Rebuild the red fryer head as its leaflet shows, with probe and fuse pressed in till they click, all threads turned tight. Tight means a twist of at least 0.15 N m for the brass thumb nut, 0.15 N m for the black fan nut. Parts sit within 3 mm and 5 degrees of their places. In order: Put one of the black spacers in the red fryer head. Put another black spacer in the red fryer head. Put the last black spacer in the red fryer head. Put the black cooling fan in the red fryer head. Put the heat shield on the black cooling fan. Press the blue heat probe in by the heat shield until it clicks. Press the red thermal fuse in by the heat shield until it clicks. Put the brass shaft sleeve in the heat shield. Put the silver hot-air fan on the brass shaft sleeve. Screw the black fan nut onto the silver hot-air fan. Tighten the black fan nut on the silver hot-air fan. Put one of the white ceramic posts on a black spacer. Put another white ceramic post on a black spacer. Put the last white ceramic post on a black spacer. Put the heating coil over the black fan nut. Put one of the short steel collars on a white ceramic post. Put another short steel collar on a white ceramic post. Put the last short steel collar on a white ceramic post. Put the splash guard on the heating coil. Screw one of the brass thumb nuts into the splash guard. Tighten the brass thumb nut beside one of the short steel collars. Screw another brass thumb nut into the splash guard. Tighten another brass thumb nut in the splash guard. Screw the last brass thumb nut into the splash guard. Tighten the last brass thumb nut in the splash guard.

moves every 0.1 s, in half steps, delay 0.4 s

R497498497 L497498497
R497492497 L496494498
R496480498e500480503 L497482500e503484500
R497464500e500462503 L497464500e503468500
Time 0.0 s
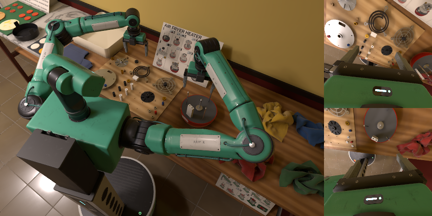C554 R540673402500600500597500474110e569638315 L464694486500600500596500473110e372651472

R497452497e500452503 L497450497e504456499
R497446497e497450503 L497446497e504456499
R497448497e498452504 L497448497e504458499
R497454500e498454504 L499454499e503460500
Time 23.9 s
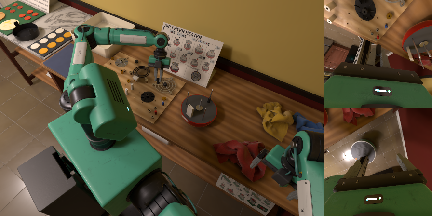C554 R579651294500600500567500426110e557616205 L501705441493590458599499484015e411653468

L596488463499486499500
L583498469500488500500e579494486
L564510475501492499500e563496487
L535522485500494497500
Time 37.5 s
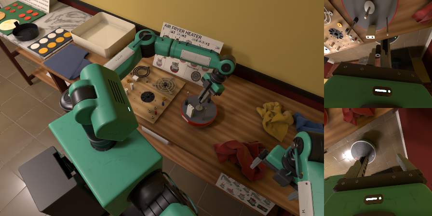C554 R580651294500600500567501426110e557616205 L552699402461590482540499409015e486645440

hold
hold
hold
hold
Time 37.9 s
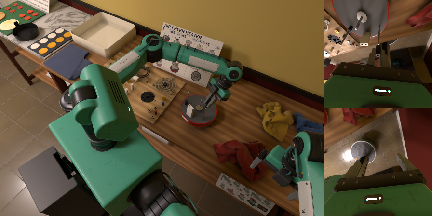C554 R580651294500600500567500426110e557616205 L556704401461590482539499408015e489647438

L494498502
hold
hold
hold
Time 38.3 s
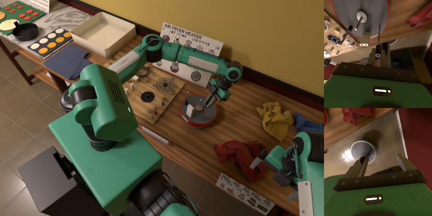C554 R580651294500600500567501426110e557616205 L556704401461590483539499408015e489647438

L497504500
L497508500
L497512500
L497512500
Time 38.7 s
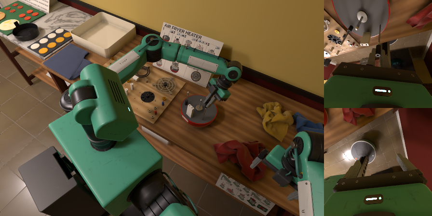C554 R580651294500600500567501426110e557616205 L556704401461590483539499408015e488647439

hold
hold
L496498501
hold
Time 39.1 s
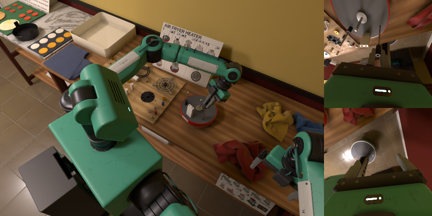C554 R580651294500600500567501426110e557616205 L556707401461590483539499408015e489648439

L497504500
L497530500
L497558500
L497578500
L497584500e510544494
L496580501e507536493
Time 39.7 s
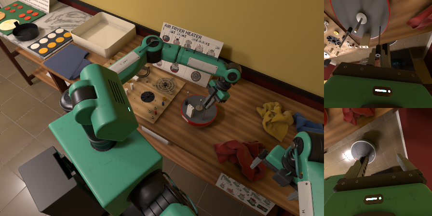C554 R580651294500600500567501426110e557616205 L556708401461590483539499408015e489650439

L496570501e506536492
L497552500501500499500
L497534500
L497516500
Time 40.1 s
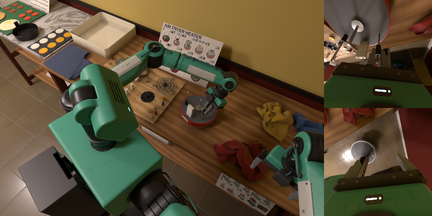C554 R580651294500600500567501426110e557616205 L556724401461590483539499408015e490659438

hold
hold
L496500501499500499513
hold
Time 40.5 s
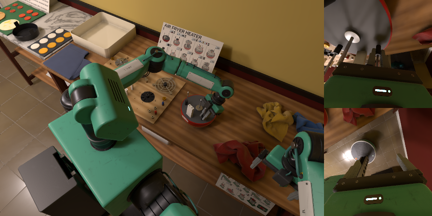C554 R580651294500600500567501426110e557615205 L556735401461590483539499408015e491663437

hold
hold
hold
hold
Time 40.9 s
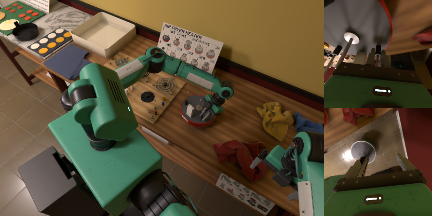C554 R580651294500600500567501426110e557615205 L556735401461591483539499408028e490663438

hold
L497464500
L497428500
L497400500
L496396498e497446500
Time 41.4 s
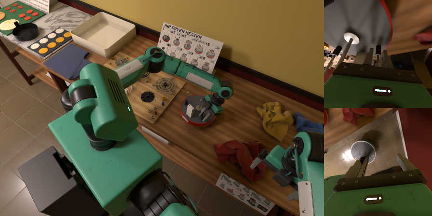C554 R580651294500600500567501426110e557615205 L556735401461591483539499408028e490663438

L494402500e496444498
L490420504501498499500
L474448515502496496500
L453474531503494495500
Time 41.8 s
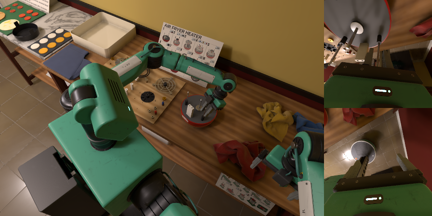C554 R580651294500600500567501426110e557616205 L556717401462591483539499408028e489654439

L429494547503492492500
L415506555505490490500e408492566
L409516557506488489500e399494564
L409520557506488489510e398500556
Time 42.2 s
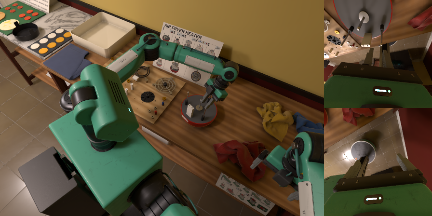C554 R580651294499600500567501426110e557616205 L551705405464592483541499409028e482647444

L410526556506488489500e397506549
L412528557506488489500e396508542
L412532557506488489500e393514536
L412532557506488489500e392516529
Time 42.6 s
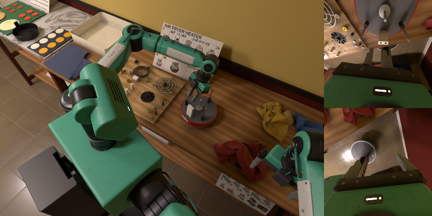C554 R579651294500600500567501426110e557616205 L533708416473595485548499412038e461646458

L412536557508488491500e394518522
L413538556508488491500e393516515
L415538555508490491500
L415540555508490491500
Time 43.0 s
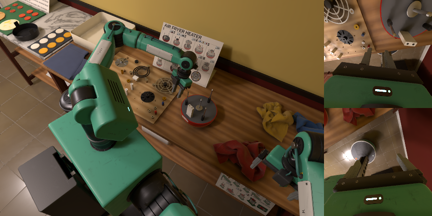C554 R580651294499600500567501426110e557616205 L515715429483598487556499417038e437648466

L416544556508488491500
L417550555509488492500
L422554551509488492500
L431556546509490492500e419520484
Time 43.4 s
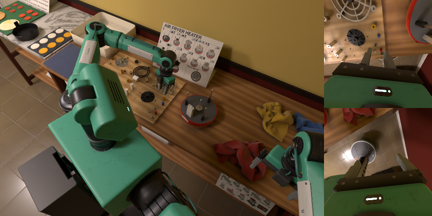C554 R580651294500600500567501426110e557616205 L498724440491599492562499422038e414652468

L449556532507492493500e446516487
L471552518506494495500e475514493
L488532508
hold
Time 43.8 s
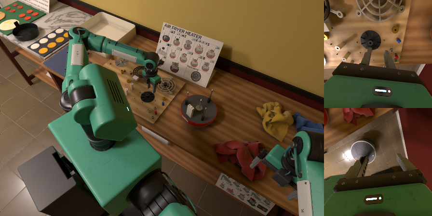C554 R579651294500600500567501426110e557616205 L482735452498600497569499427038e393658466

hold
hold
hold
hold
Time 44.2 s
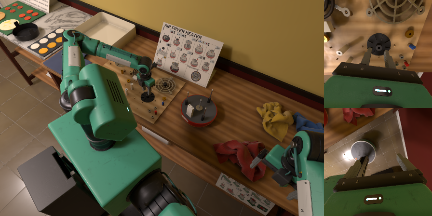C554 R580651294500600500567500426110e557616205 L478742454500600499571499429038e389660465

hold
L500498497
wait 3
L500520497
L500538497
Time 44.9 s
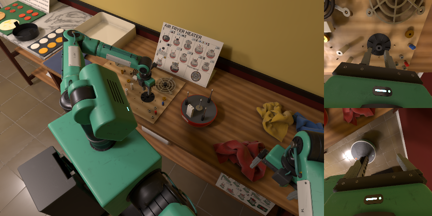C554 R579651294500600500567500426110e557616205 L478742454500600499571500429038e390659465

L500542497
L500532497
L499516499
hold
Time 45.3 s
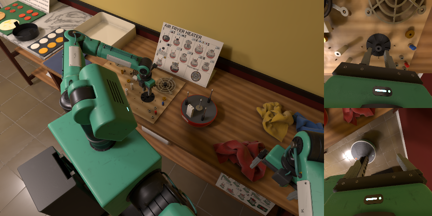C554 R579651294500600500567500426110e557616205 L478746454500600500571500429038e391661465

hold
L499498499500500500462
hold
hold
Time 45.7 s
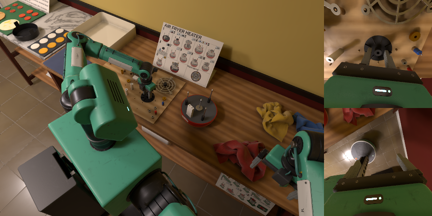C554 R579651294500600500567500426110e557616205 L478751454500600499571500429038e392662465

hold
hold
hold
L500472500
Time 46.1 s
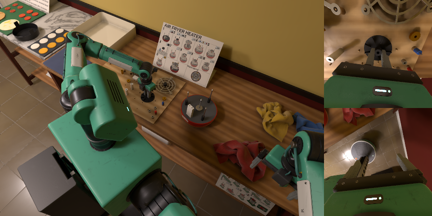C554 R579651294500600500567500426110e557616205 L478751454500600499571500429020e392662465

L501444499
L509418495
L519404488500504500500e504466502
L536400484e525462507
L552404478500504500500e552462510
L565414471500504500500
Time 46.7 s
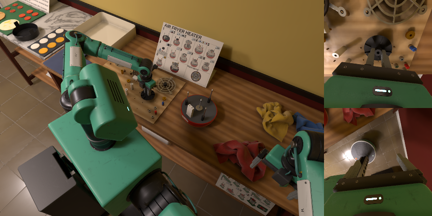C554 R579651294500600500567500426110e557616205 L479741453500600499571499429020e390660465

L574422466500506500500
L582432462
L587440460500504500500
L590448460500504500500e603466499
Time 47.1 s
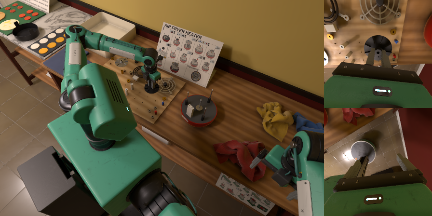C554 R579651294500600500567500426110e557616205 L489721449500600500568500427020e399652467

L594454459499506499500e604468493
L596462457e607476488
L599468458500504500500e606480483
L599478458500504500500e610488477
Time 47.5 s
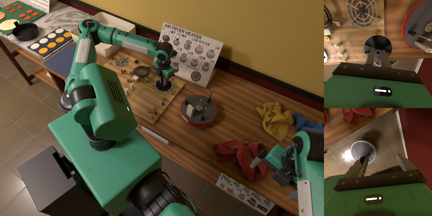C554 R579651294500600500567500426110e557616205 L508708441499600500566500425020e419645468

L600484456501506499500e608492471
L600496456e605498465
L596508457500504497500e600504462
L580530464499504499500
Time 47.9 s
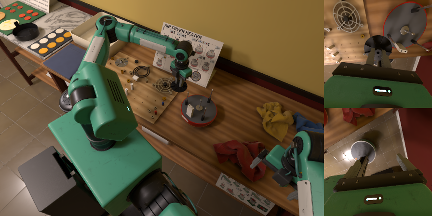C554 R580651294500600500567500426110e557616205 L529702432499600499563500423020e442641464

L562546474499504499500
L533552486
L510542496501502499500
L499522501
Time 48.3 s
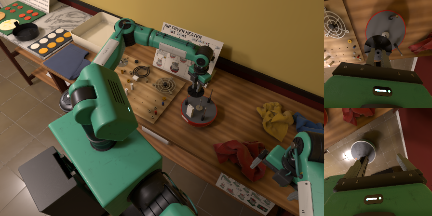C554 R580651294500600500567501426110e557616205 L549704423499600499561500421020e462641456

hold
hold
hold
hold
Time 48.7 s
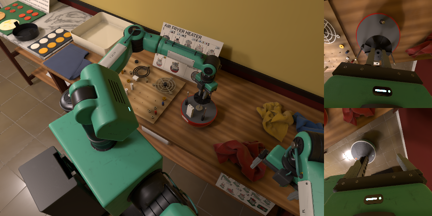C554 R580651294500600500567500426110e557616205 L554712421499600499559500420020e468646454

hold
L494498502
hold
hold
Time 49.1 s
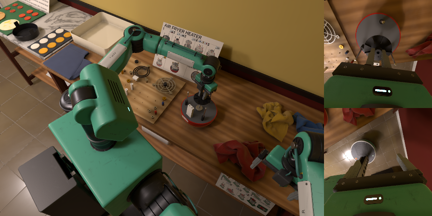C554 R580651294499600500567501426110e557616205 L554712421499600500559500420020e468646454

hold
L496504498
L496508498499500499500
L497510500
L497510500
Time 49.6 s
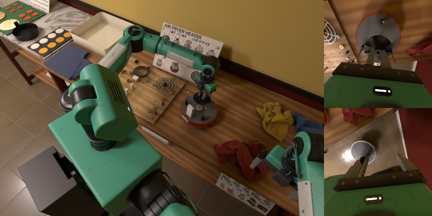C554 R580651294500600500567501426110e557616205 L554712421499600500559500420020e468646454

hold
hold
hold
L496530501e504510499
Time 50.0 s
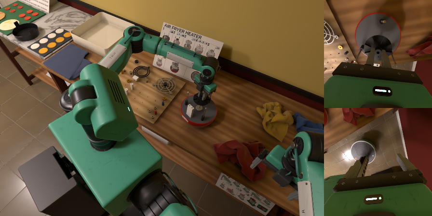C554 R580651294500600500567501426110e557616205 L554715421500600499559499420020e467648455

L496562501
L496578501
L496572501
L496554501
